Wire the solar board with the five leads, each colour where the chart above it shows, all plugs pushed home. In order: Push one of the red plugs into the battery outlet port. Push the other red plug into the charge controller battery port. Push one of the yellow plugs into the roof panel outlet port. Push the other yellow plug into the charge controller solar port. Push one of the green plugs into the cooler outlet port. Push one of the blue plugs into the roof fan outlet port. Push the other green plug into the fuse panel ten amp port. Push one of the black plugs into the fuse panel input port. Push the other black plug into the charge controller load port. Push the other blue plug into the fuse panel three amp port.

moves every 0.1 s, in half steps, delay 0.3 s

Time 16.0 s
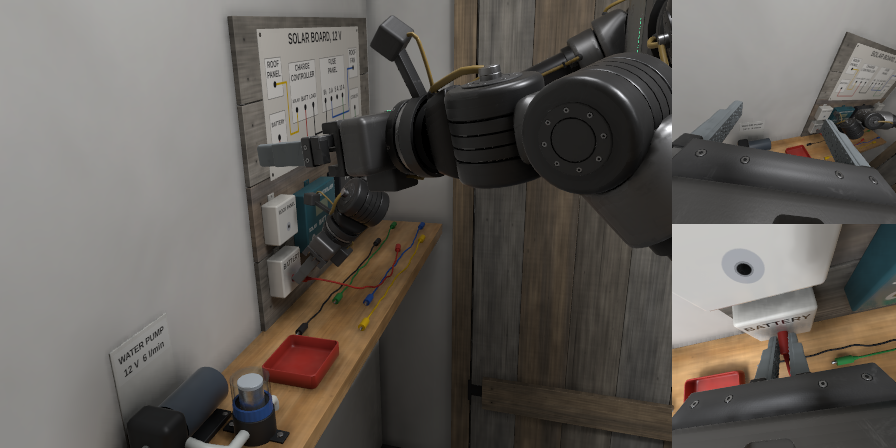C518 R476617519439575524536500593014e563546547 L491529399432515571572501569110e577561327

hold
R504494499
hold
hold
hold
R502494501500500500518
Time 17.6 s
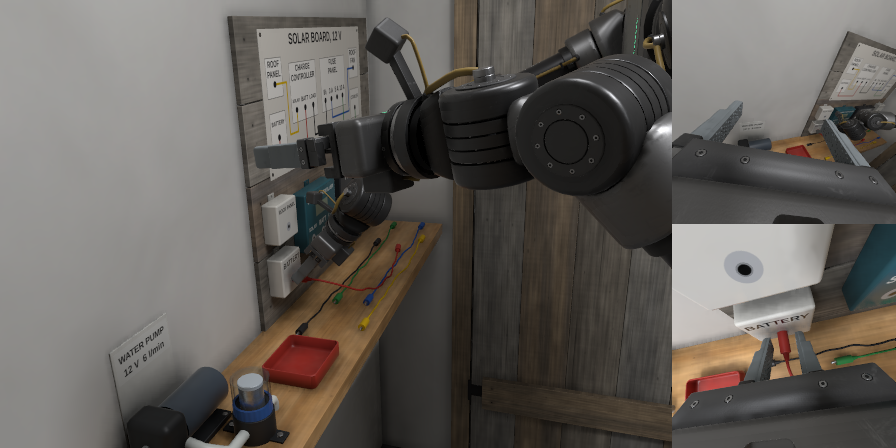C518 R477616519438574525537500593032e564546549 L491529399432515571572501569110e577561327

R555488562501536503500
R561500583501540503500
R564508595501540503500
R564512599499538502500e560566518
R565516604500540500500e571578515
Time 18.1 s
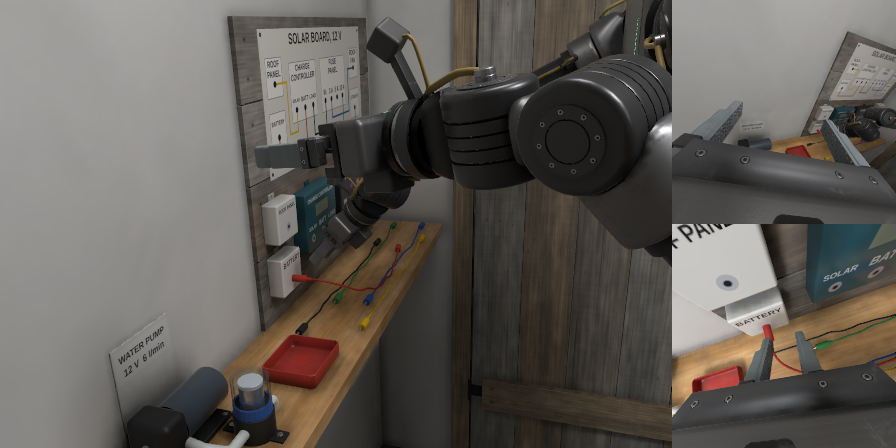C518 R488608524441573534551501586032e568551554 L491529399432515571572501569110e577561327

R565518604500540500500e575576516
R563522603502538501500e573558520
R562522605502538501500e565542528
R562524605500538500497e556530529
R561526602498538499500
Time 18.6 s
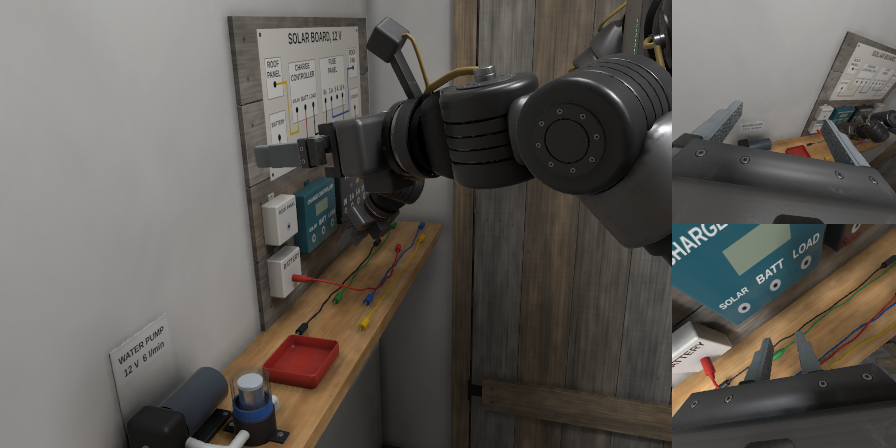C518 R503611547454573551576502566032e583567558 L491529400432515571572501569110e577561327

R559528602498536499500
R557528601500536500500
R555530600500536500500
R553534600499536497500
R551536595499536497500
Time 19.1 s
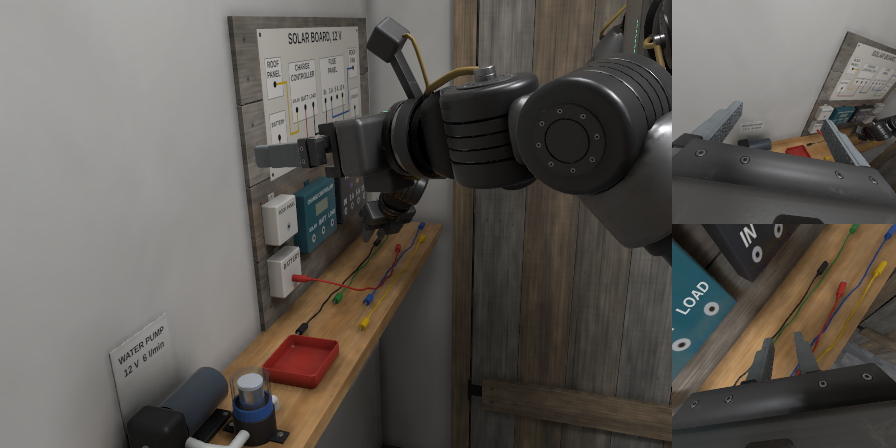C518 R518617572472573562592502539029e597574565 L491529400432515571572501569110e577561327

R542536583499534497500
R531532567499530497500
R520524547499522497500
R510518527500514500500
R504510512
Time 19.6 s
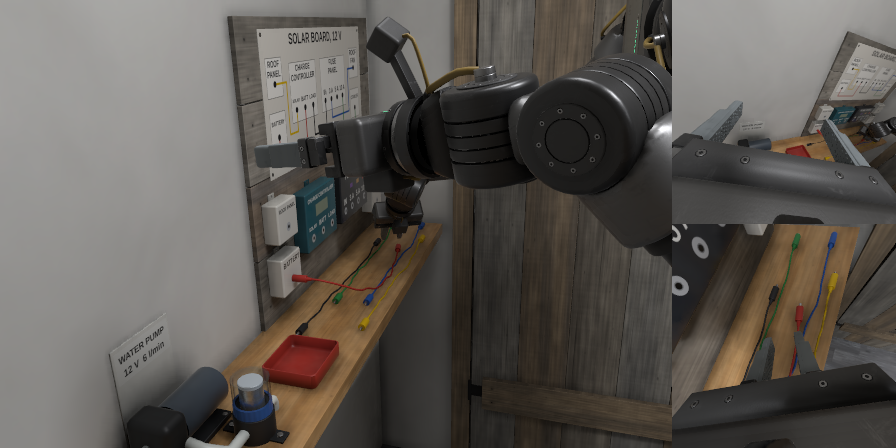C518 R530625595492574567600501510029e602573573 L491529400432515571572501569110e577561327

R501504504500502500500
hold
R500500500
hold
hold
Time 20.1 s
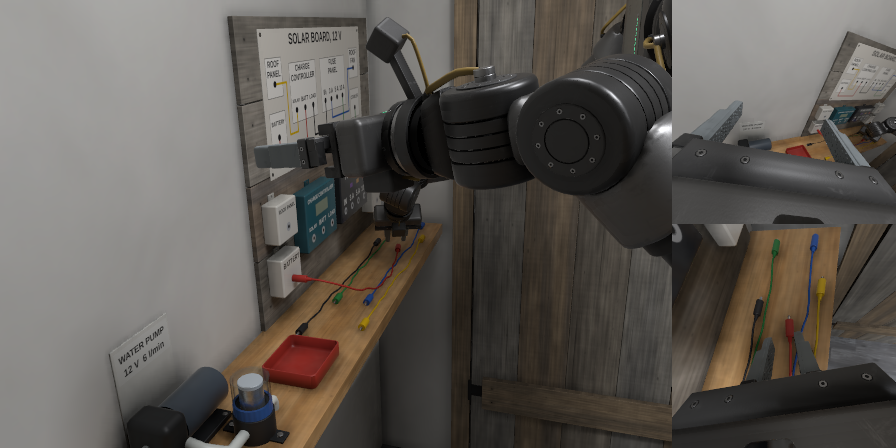C518 R533629602501574567600501498029e601571575 L491529400432515571572501569110e577561327

R505504504500492500500
R510506508500484500500
R514510515498478499500
R511514518498478499500
R506520525498484499500
R501524528500490500500
R498522525500494500500
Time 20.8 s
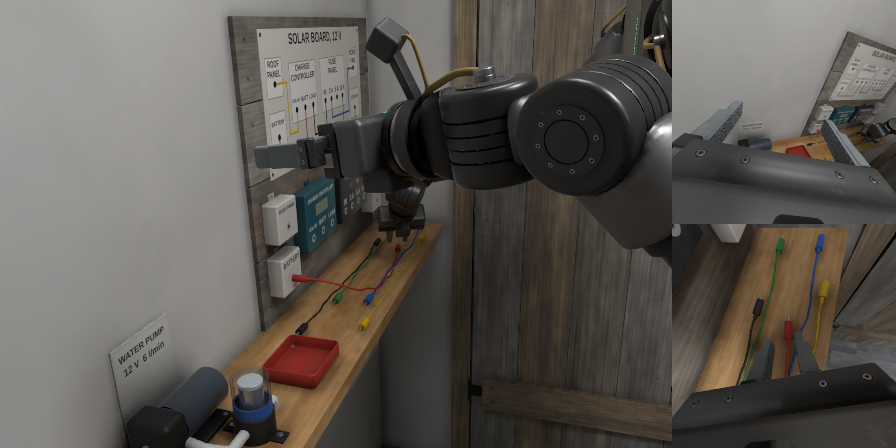C518 R534630603495575566600500507029e605570579 L491529399432515571572501569110e577561327

R496518518
R492508510
R488504504
R485500501
R487502502
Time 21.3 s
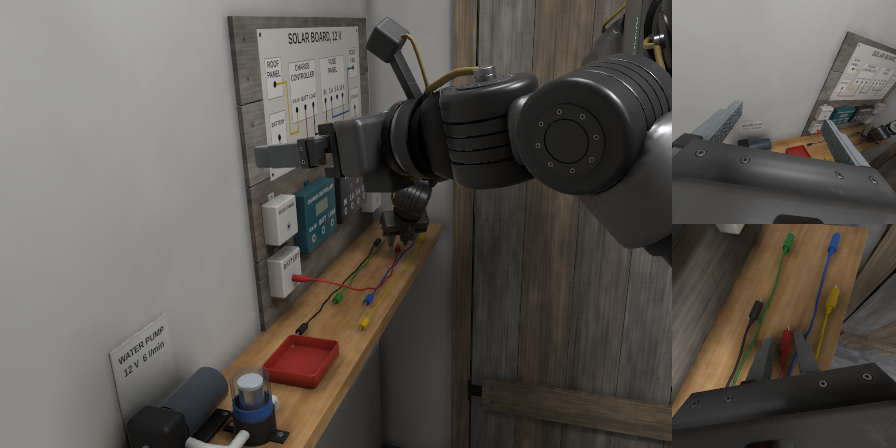C518 R535635609490575566599500516029e606565585 L491529400432515571572501569110e577561327

R493506502
R500512500
R504516499
R504520499
hold
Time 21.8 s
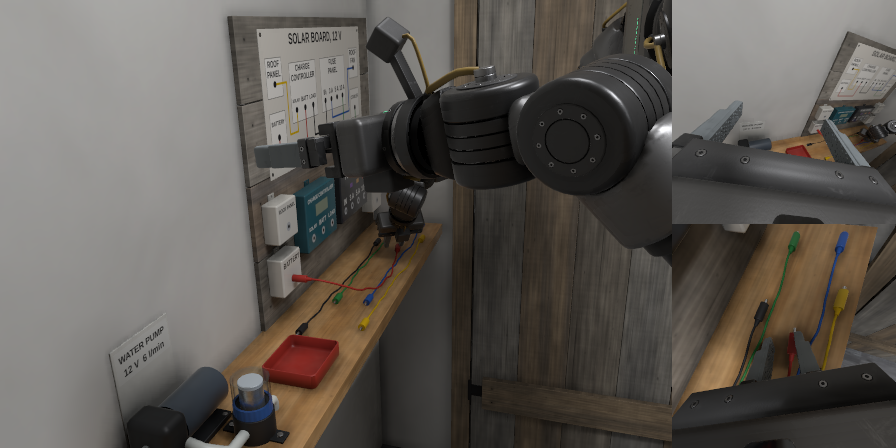C518 R532636610490575566599500516029e604564584 L491529399432515571572501569110e577561327

hold
hold
hold
hold
hold
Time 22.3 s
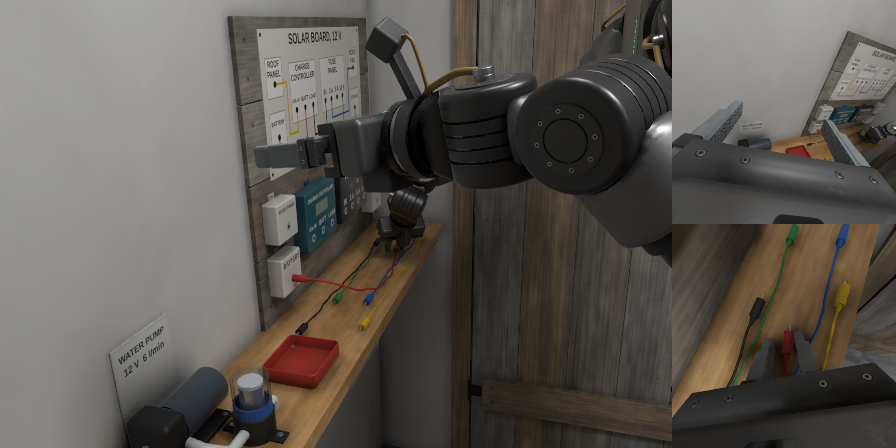C518 R533639610490575565599500516029e604564584 L490529400432515571572501569110e577561327

R500502500500500500471
hold
hold
hold
hold
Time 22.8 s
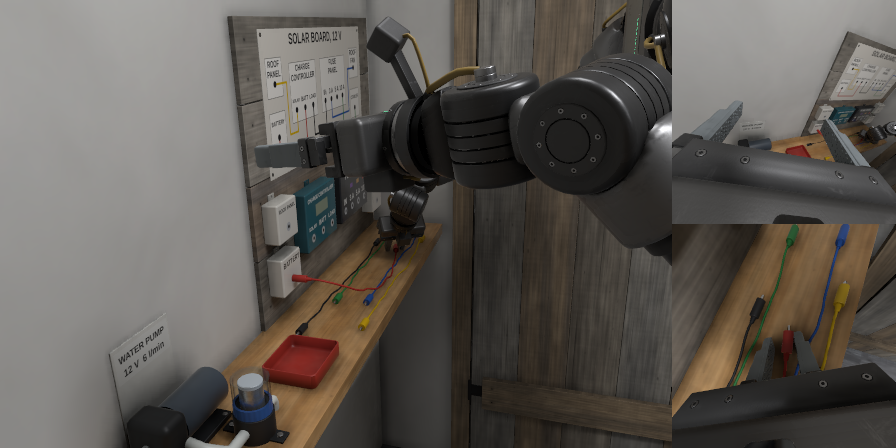C518 R533638610489575565599500516029e604564584 L491529400432515571572501569110e577561327

hold
R500498500
R500486494500496500500
R499472483500492500500
R493456464500484500500
R486444447500476500500
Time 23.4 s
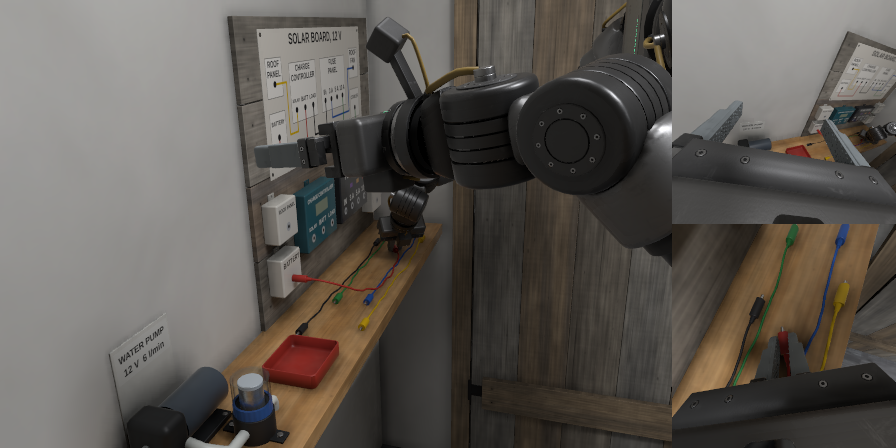C518 R533638610489575565599500516014e604564584 L491529400432515571572501569110e577561327

R478438434500468500500
R470440425500462500500
R466446419500460500500
R462448418500458500500
R461454420500460500500
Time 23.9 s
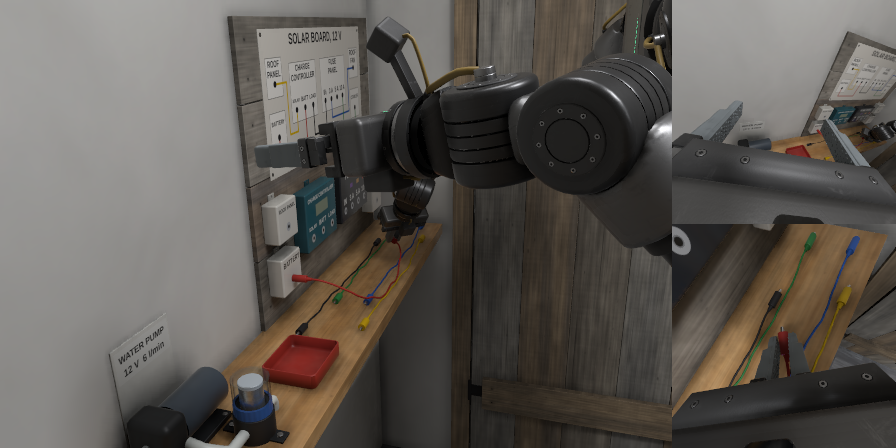C518 R530628600479575563595501531014e607565585 L491529400432515571572501569110e577561327

R457456420500458500500
R456460422500458500500
R454462424500458500500
R452466423497460501500
R447468424498460499500
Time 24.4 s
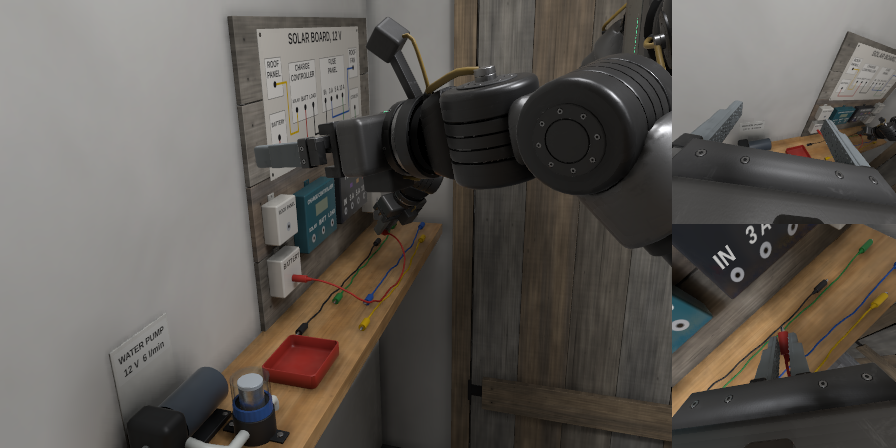C518 R521615580459575552579501561014e605566583 L491529400432515571572501569110e577561327

R441472430498458499500
R436476439500460500500
R442484458500468500500
R453492476500476500500
R467500491497486501500
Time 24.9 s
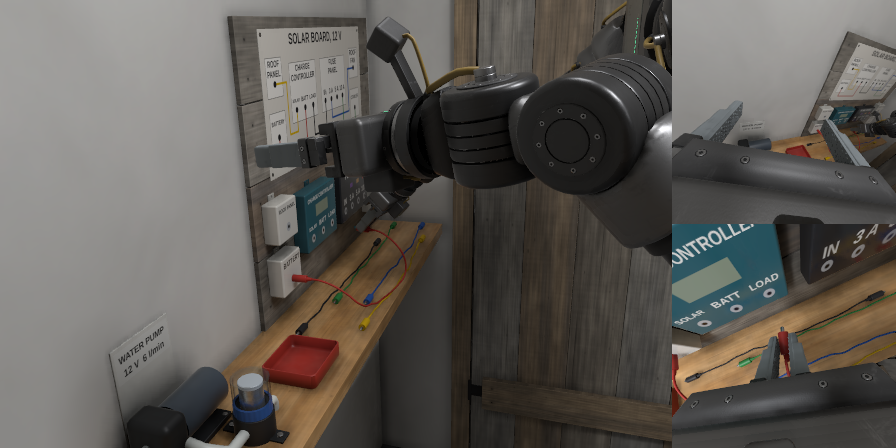C518 R509607562444575535553500585014e596559583 L491529400432515571572501569110e577561327

R479502499497492501500
R491502503
hold
R500502500
hold
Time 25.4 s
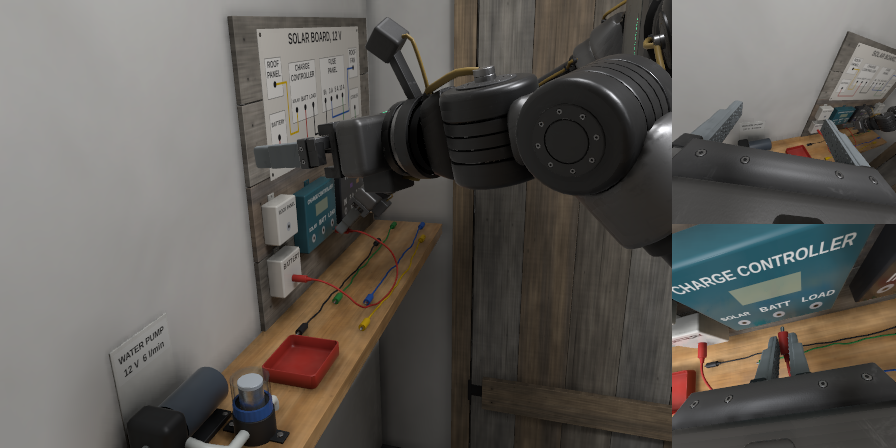C518 R498606556438575524537501593014e591553583 L491529400432515571572501569110e577561327

hold
hold
R489500503
R479500506
R475500506
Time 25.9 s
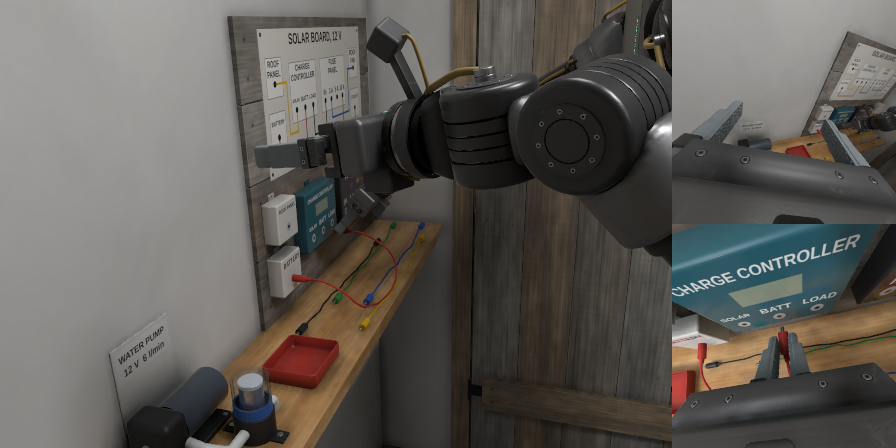C518 R497606556438575523536501593014e591553584 L491529399432515571572501569110e577561327

R479500506
R480500508
R480500510
R475498511
R471498511
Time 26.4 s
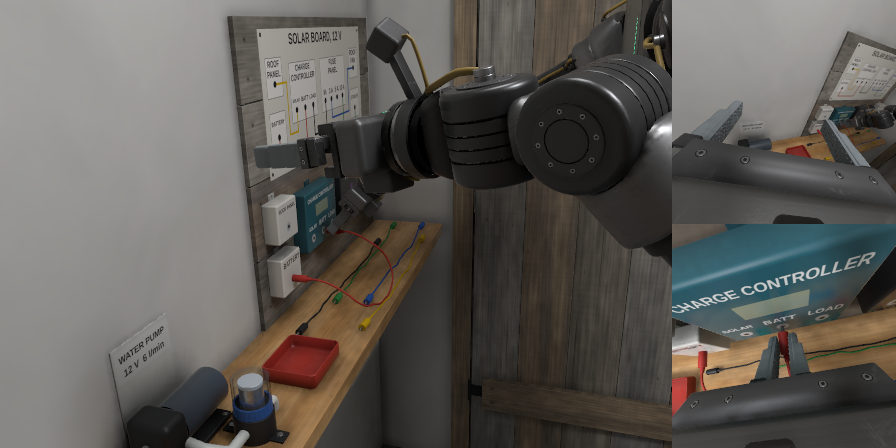C518 R493606558438575524537501593014e589552582 L491529399432515571572501569110e577561327

R471498511501502503500
R480498508
R488498504
R496498501
R500498500
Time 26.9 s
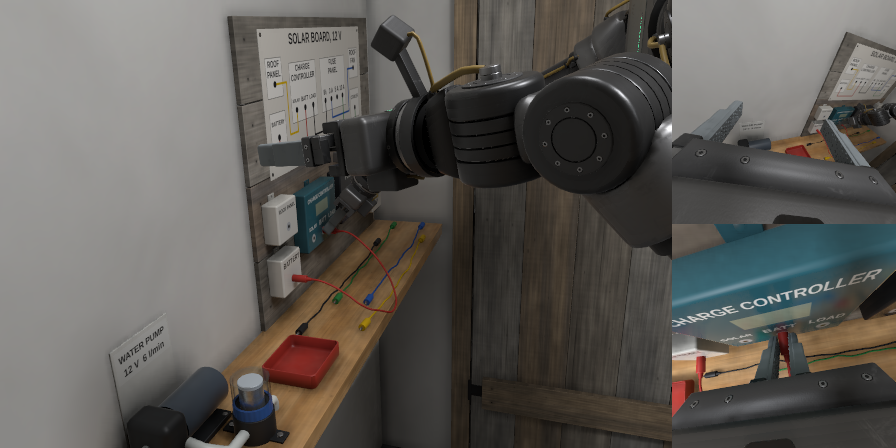C518 R491606559440576523536500593014e586551581 L492529399432515571572501569110e577561327

R503498497
R503498497
R503498497
hold
hold
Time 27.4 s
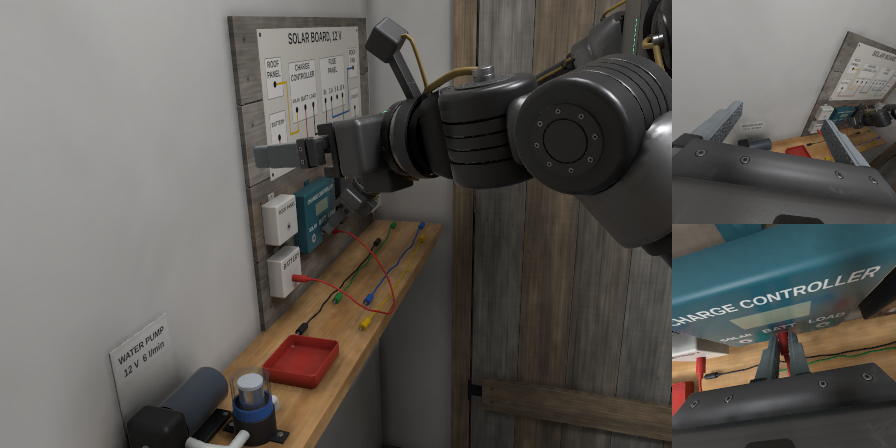C518 R491606559439575524537501593014e587551582 L491529400432515571572501569110e577561327

hold
R501498498500500500518
R498498499
hold
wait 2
R504496499
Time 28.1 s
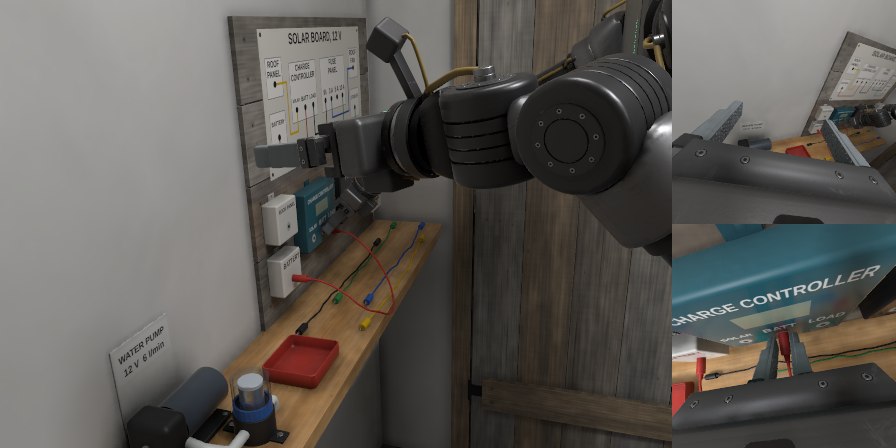C518 R491606559438575524537501593025e587551581 L491529400432515571572501569110e577561327

R516480495
R532464487500498500500
R539456479500486500500
R537462472500474500500
R530478468500464500500
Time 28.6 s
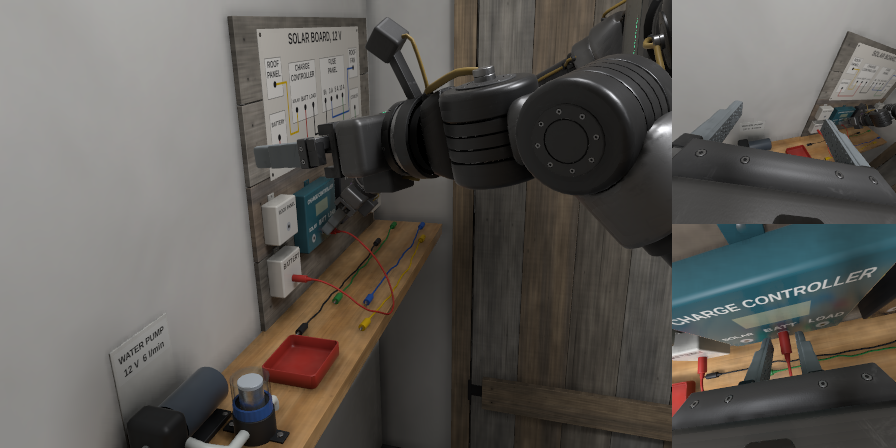C518 R492605558438575524537501593032e587551582 L491529400432515571572501569110e577561327

R523492461500460500500
R520506458500458500500
R519510456500456500500
R518514451498456499500
R516516451500456500500
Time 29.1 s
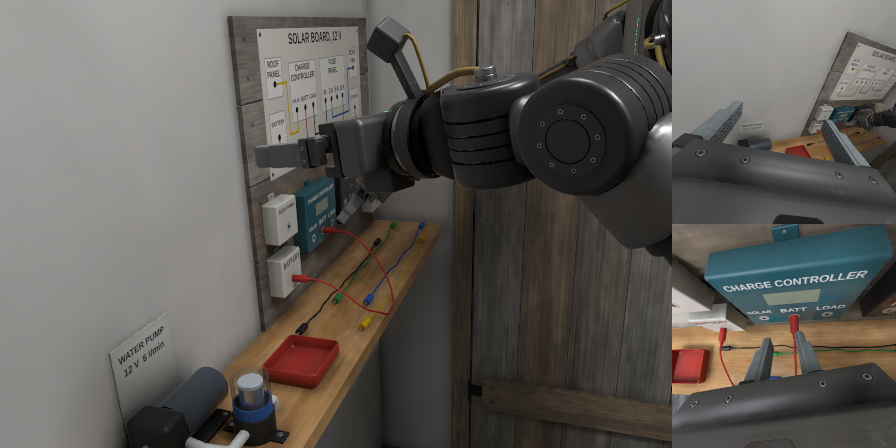C518 R500598551434575510516501599032e593550588 L491529400432515571572501569110e577561327

R517522449500456500500
R516522451500456500497
R514524452498458499500
R514526450500458500500
R513528449500458500500
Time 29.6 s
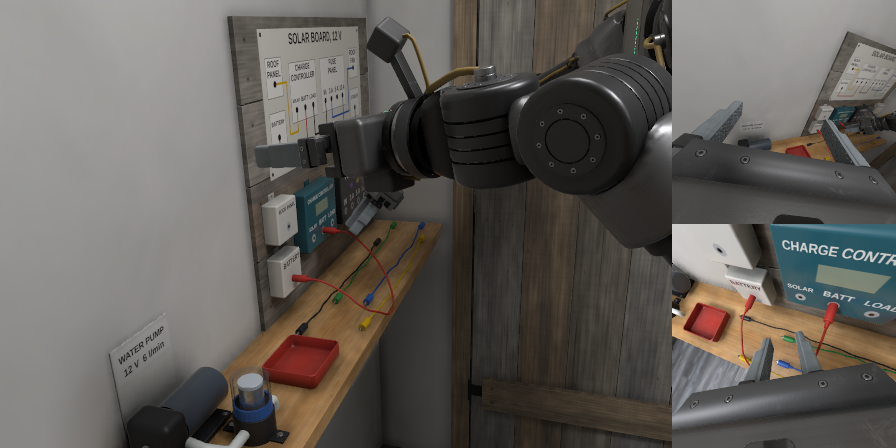C518 R504601539435575487480500598032e597550590 L491529400432515571572501569110e577561327

R513530447500456500500
R511532449500456500500
R511534449500456500500
R508536450500458500500
R506536451500458500500
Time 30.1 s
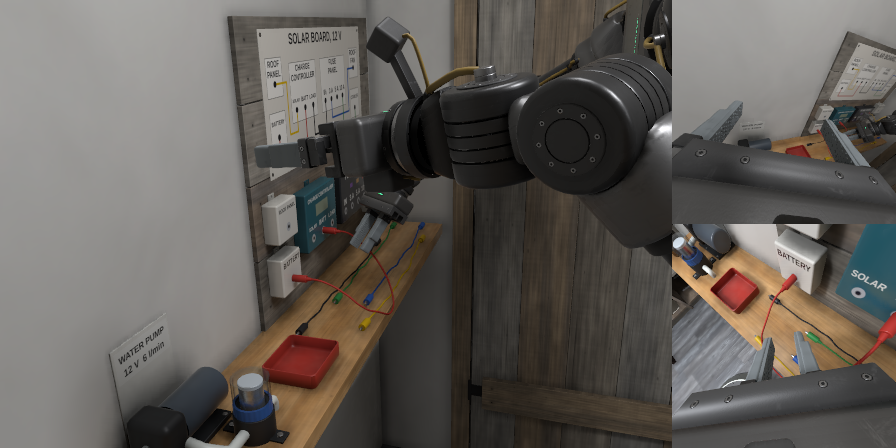C518 R507608527444575465447500585029e596552589 L491529400432515571572501569110e577561327

R502536456500462500500
R500532462500468500500
R499528472500476500500
R497520482500484500500
R499512491
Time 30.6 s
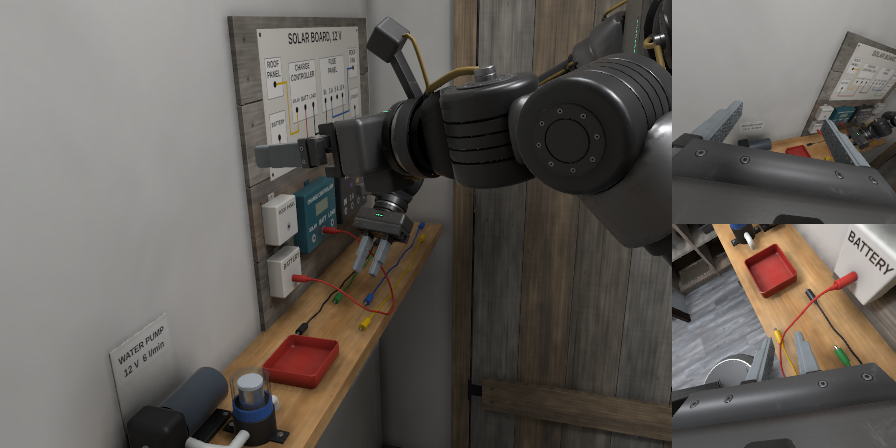C518 R508616515460575448421500561029e589552582 L491529400432515571572501569110e577561327

R499504496500496500500
hold
hold
hold
R496500486500504500496
